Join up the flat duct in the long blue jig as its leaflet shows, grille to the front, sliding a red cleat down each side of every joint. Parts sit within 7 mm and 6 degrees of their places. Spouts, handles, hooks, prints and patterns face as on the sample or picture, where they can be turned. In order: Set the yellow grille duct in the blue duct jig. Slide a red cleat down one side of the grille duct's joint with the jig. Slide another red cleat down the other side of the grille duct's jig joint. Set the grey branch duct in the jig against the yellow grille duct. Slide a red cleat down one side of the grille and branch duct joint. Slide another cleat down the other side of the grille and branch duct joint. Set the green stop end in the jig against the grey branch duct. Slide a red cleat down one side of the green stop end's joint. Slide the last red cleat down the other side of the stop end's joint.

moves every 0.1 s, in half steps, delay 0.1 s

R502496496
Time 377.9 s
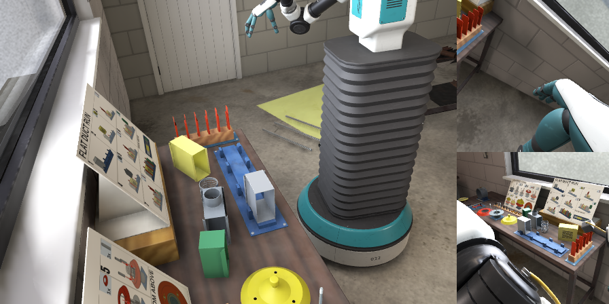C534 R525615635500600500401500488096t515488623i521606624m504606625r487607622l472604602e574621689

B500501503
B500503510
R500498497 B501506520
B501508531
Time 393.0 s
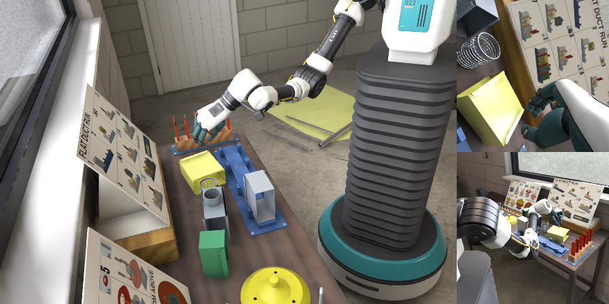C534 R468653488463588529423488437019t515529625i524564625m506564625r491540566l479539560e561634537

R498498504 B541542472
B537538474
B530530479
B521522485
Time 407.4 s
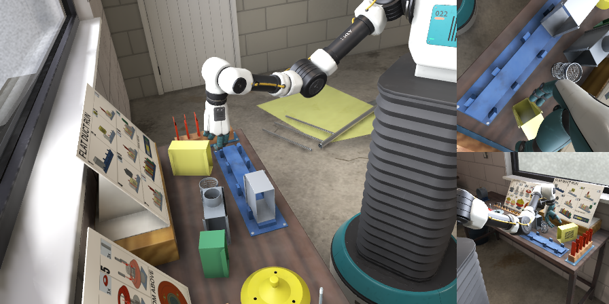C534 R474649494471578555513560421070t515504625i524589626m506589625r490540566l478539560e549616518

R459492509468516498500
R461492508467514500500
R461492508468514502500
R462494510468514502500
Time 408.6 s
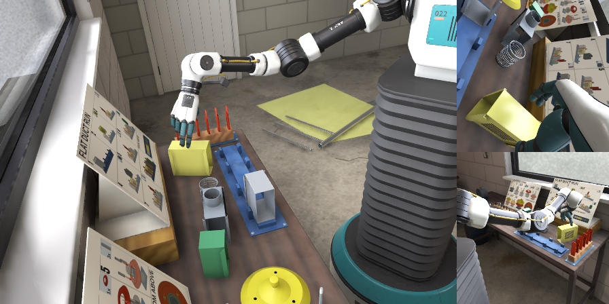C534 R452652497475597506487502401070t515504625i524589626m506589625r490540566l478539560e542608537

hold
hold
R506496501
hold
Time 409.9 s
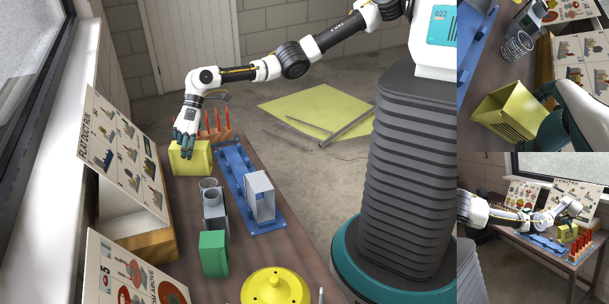C534 R452664497475597504487500401070t515504625i524589626m506589625r490540566l478539560e543610534

hold
Rt500511500i500489500m500488500
hold
Rt500511500i500489500m500488500
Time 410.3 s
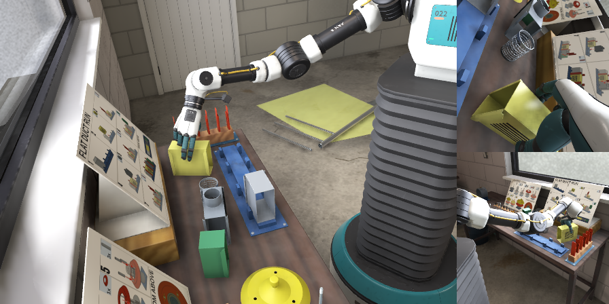C534 R452665497475597504487500401058t515510625i524583626m506583625r490540566l478539560e543610534

Rt500509500m500500499
Rt500500499i500499500m500499500
Rt501506499i500497499m500496499r500500499l500500499
Rt501512499i499493499m500491499r500500497l501500497
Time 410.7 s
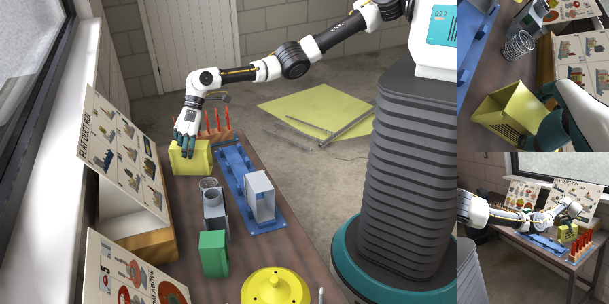C534 R452665497475597504487500401051t515513624i524579626m506579625r490540566l478539560e543610534

Rt501515498i499493499m500492498
Rt501517498i499491499m500491498r500500497l501501497
Rr500500497l501501497
hold
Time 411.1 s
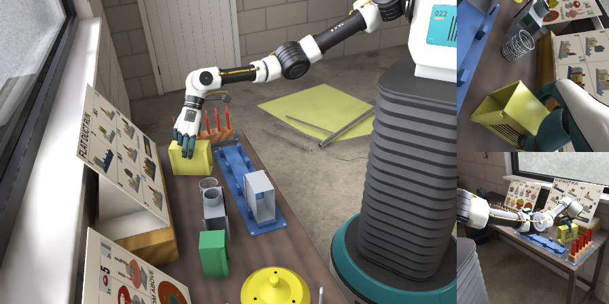C534 R452665497475597504487500401048t515514624i524577625m507577625r490540562l479539556e543610534

Rr500500497l500500498
hold
Rr500501497l500500498
hold
R506494501
Rr499501499l500501499
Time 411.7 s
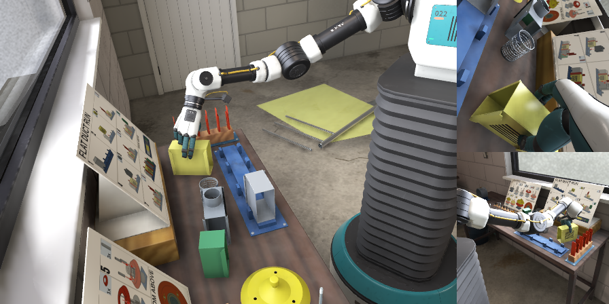C534 R452665497475597504487500401048t515514624i524577625m507577625r491541557l479540552e543610534

hold
hold
R506474501r500501499l500501499
R507452499
R517432492500508500500
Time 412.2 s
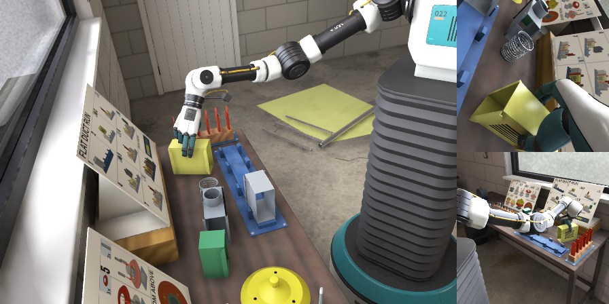C534 R452661497475597504487500401048t515514624i524577625m507577625r490542556l478541551e543610536

R529426485500518500500
R547438473500530500500
R565464459500544500500
R579484445500554500500
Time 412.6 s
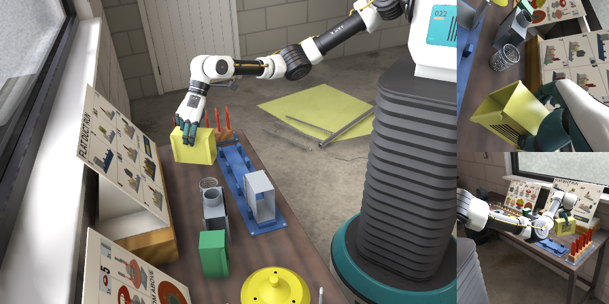C534 R460650492476597509468501405048t515514624i524577625m507577625r490542556l478542551e548618544

R582488440500558500500
R582488440498560501500
R582488443498560501500
R583488444500562500500
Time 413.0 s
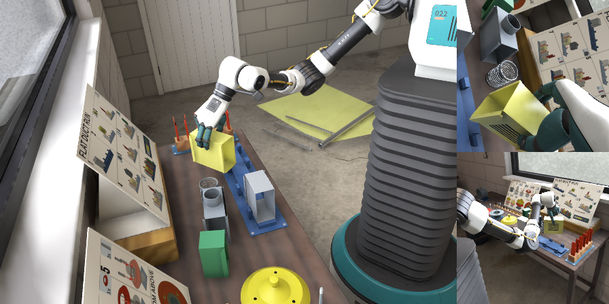C534 R477648480481597517433500426048t515514624i524577625m507577625r490542556l478542551e559631535

R582488445500560500500
R579490445500558500500
R577492446502558499500
R564502455502548499500
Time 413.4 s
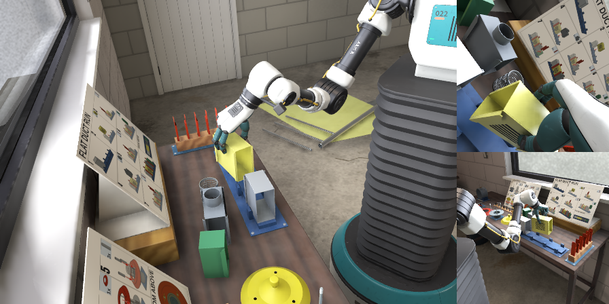C534 R492647470489597523409500459048t515514624i524577625m507577625r490542556l478542551e573638514

R542520469502530499500
R522526485502514499500
R508514497
R503502500
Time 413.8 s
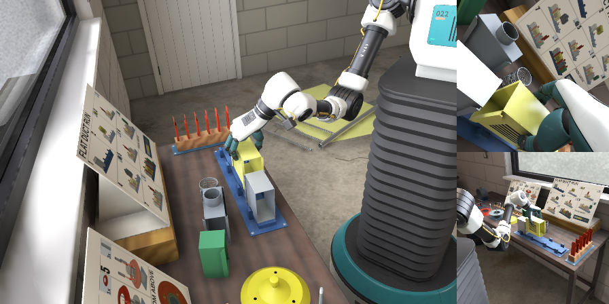C534 R498651466494597525404501473048t515514624i524577625m507577625r490542556l478542551e579639507

hold
hold
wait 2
R500496500
hold
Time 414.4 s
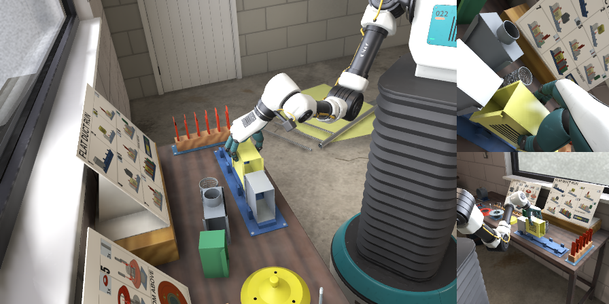C534 R498652466494597525404501473048t515514624i524577625m507577625r490542556l478542551e579638507

hold
hold
R502506493498500501500
R503518488
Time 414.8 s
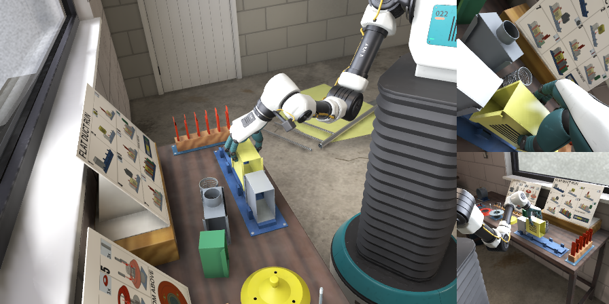C534 R498652465493597525404500473048t515514624i524577625m507577625r490542556l478542551e579638507

R504530489
R505530493
R505524496
R505514493
